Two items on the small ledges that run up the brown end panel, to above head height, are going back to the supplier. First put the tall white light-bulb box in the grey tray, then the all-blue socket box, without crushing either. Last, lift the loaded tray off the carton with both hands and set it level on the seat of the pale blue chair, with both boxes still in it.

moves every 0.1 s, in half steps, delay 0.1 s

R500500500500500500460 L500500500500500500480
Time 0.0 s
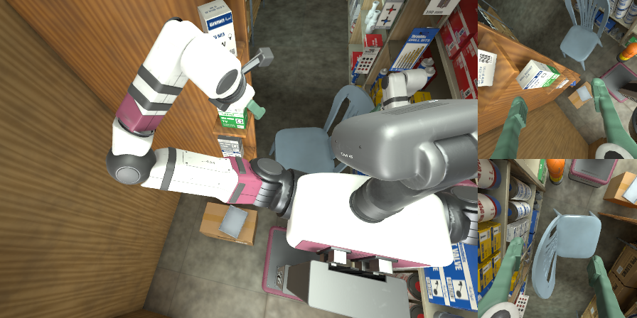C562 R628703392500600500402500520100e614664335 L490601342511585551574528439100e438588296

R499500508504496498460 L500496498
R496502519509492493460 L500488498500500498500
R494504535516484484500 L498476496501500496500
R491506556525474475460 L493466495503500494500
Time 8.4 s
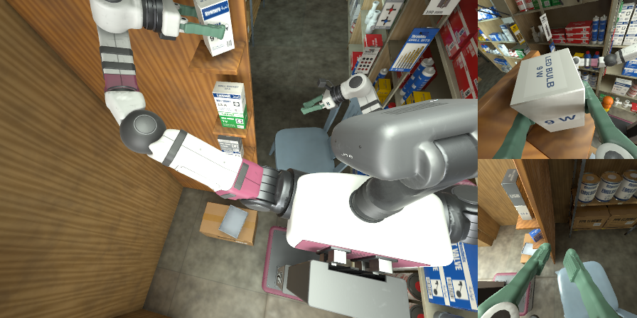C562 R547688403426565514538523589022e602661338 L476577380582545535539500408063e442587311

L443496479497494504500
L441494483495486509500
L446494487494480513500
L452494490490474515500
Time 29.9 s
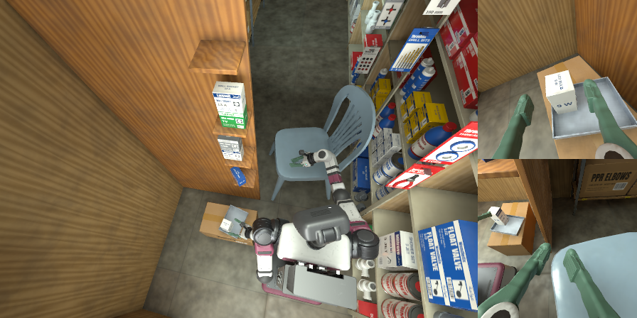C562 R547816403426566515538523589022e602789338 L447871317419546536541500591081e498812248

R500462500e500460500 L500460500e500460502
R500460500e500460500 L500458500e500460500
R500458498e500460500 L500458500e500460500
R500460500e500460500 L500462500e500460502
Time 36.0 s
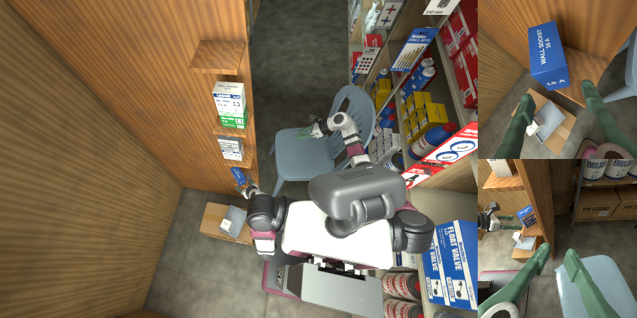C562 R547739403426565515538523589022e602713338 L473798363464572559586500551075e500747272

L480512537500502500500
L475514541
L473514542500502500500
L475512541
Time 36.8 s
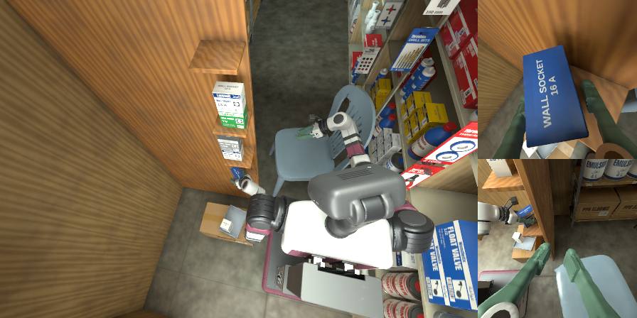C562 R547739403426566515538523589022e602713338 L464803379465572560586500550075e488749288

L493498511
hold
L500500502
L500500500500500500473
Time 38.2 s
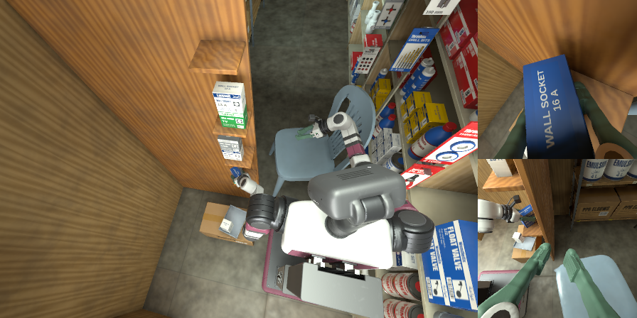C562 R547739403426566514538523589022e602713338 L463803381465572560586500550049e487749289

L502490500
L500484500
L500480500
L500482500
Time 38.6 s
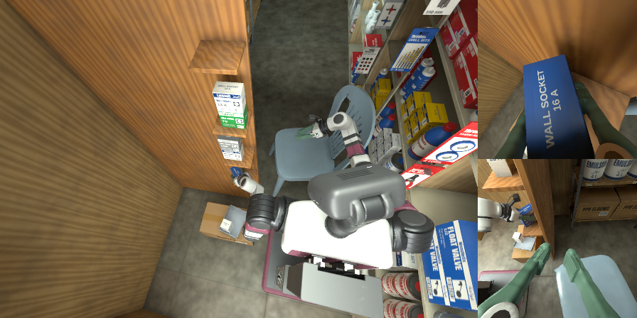C562 R547739403426566514538523589022e602713338 L463800381465572560586500550049e487749289

L500488500
L500494500
hold
L500498500
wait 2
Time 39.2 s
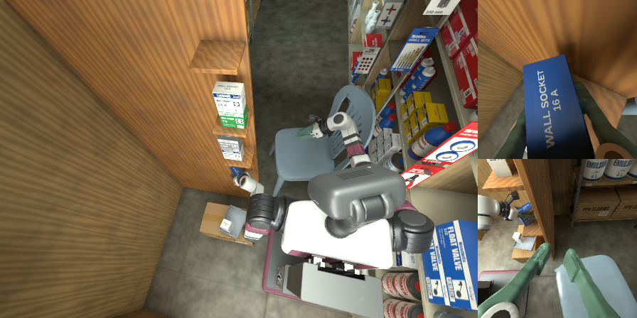C562 R547739403426566514538523589022e602713338 L463798381465572560586500550049e486749288

hold
L507500489
L513500474
L519496455500498500500
L515494440500496500500
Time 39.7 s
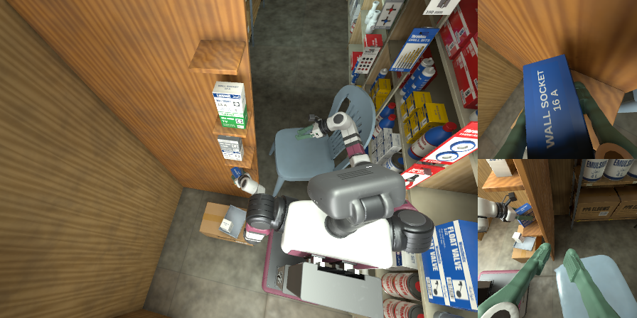C562 R547739403426566514538524589022e602713338 L465798377465572560586500550049e488749286

L495488428502488502500
L474482425502480502500
L459480427502474500500
L451478430500470500500
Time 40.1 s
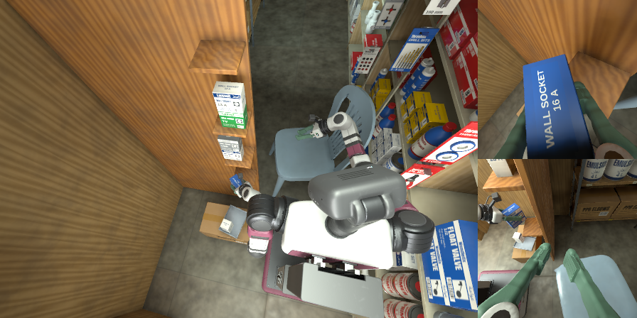C562 R547739403426565514538523589022e602712338 L461795359457571555579500562049e491746270

L450482438500466500500
L451486448500466500500
L454490455498466500500
L461492463498468500500
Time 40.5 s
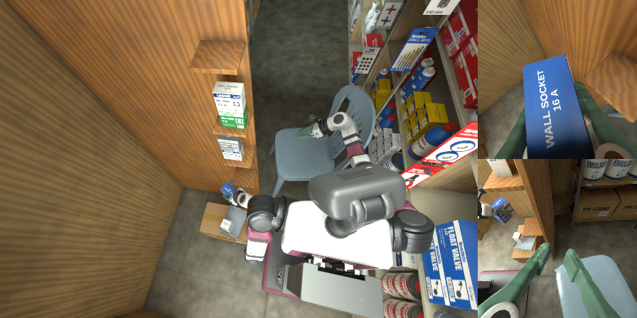C562 R547739403426565514538523589022e602712338 L451792348446572544563499577049e488744265

L472496473498476500500
L482498484498484502500
L491498493
L498498498500498500500
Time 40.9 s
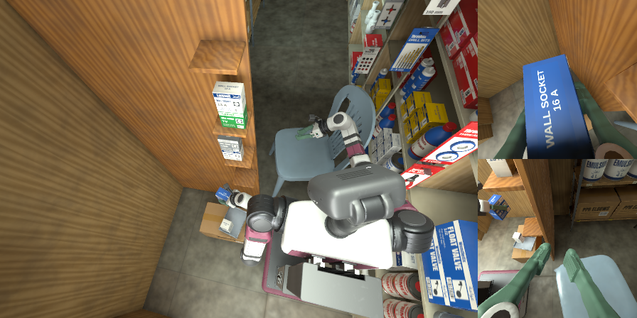C562 R547739403426566514538523589022e602713338 L446791343440572534550500587049e485743265

hold
hold
R500502500 L500502500
R500506500 L502506500
R500514500e500514500 L502514500e502514500
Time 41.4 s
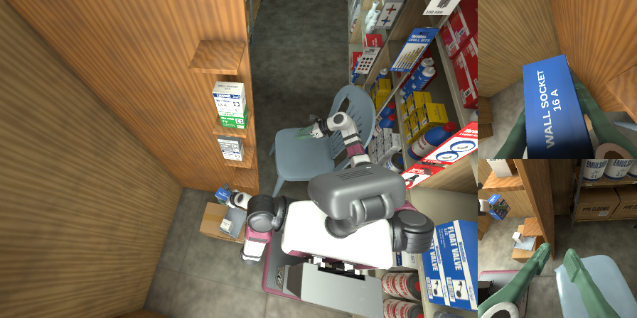C562 R547739403426566514538523589022e602713338 L446791343440572534550500587049e485743265

R500522500e500526500 L500522500e500526498
R500530500e500534500 L500530500e500534498
R500536500e500536500 L500536500e500538500
R502544500e500540500 L500542500e502540500
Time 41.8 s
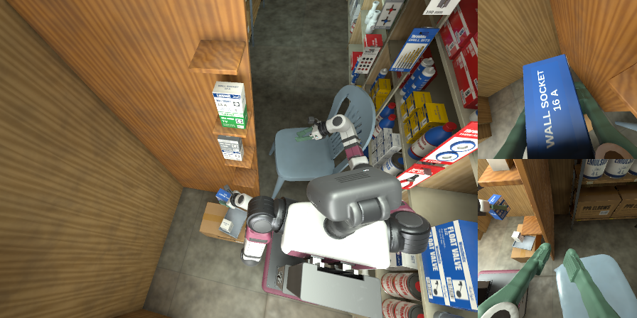C562 R547745403426566514538523589022e602719338 L446797343440572534550500587049e485750265

R502550500e500542500 L500548500e502542502
R500546500e500542500 L502546500e502542500
R500542500e500542500 L502544500e502542500
R500540500e500540500 L500540500e500540500
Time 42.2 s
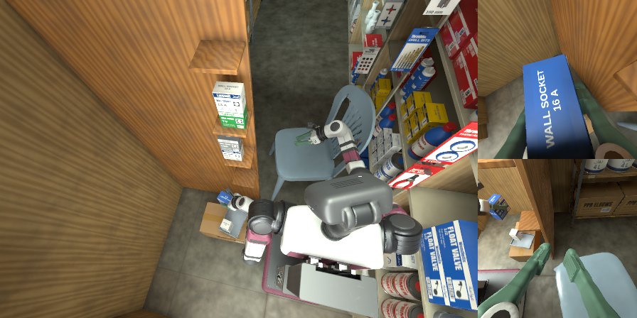C562 R547754403426566514538523589022e602726338 L446806343440572534550500587049e485757265

R500540500e500540500 L500538500e500540500
R500540500e500540500 L500540500e500540500
R500538500e500540500 L500538500e500540498
R500540500e500540500 L500538500e500540498
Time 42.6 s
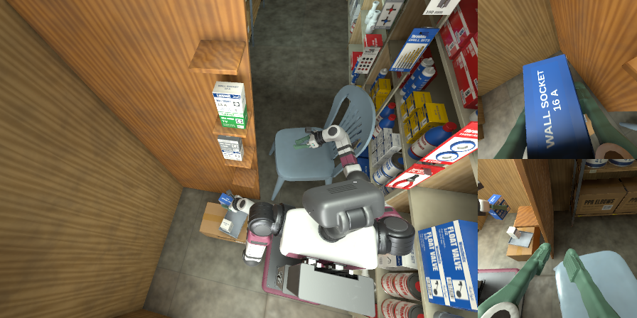C562 R547765403426565515538523589022e602738338 L446817343440572534550500587049e485768265

R500540498e500540500 L500538498e500540498
R500540498e500540500 L500540498e502540500
R502540500e500540500 L500540500e502540500
R502540500e500540500 L502538500e500540500
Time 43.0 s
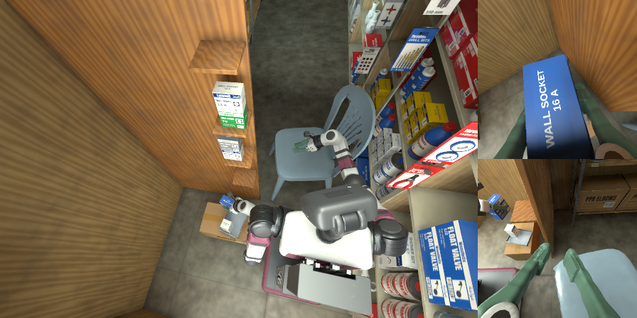C562 R547772403426566514538523589022e602744338 L446824343440572534550500587049e485775265

R500538500e500540500 L502536500e500540500
R500540500e500540500 L500540500e500540500
R500540500e500540500 L500542500e500540500
R500538500e500540500 L500538500e500540500
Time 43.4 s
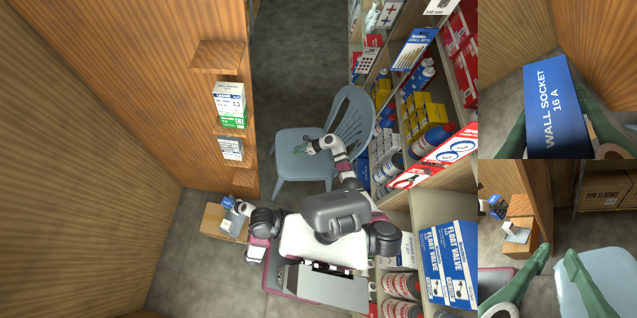C562 R547781403426566514538523589022e602753338 L446833343440572534550500587049e485784265

R500540500e500540500 L500540500e500540498
R500538500e500540500 L500538498e500540498
R500540500e500540500 L500540500e500540500
R500538500e500540500 L500538500e500540500
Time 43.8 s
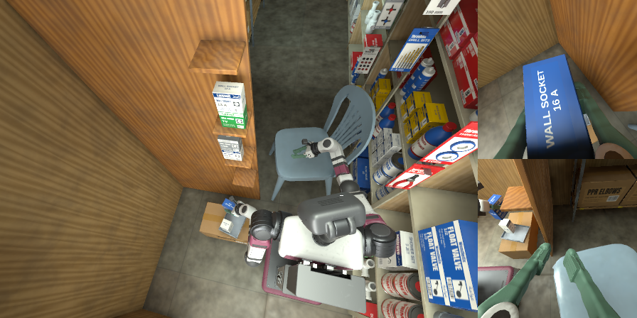C562 R547790403426566515538523589022e602762338 L446842343440572534550500587049e485793265

R500538500e500540500 L500538500e500540500
R502538500e500540500 L500538500e500540498
R502542500e500542500 L500540500e502540500
R500540500e500542500 L500538500e502540500
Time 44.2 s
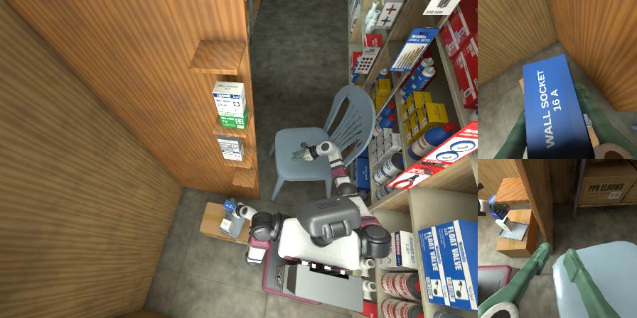C562 R547799403426566514538523589022e602771338 L446851343440572534550500587049e485801265

R500538500e500540500 L502538500e502540498
R500540498e500540500 L502540500e502540500
R500540500e500540500 L500540500e500540500
R500540500e500540500 L500540500e500540500
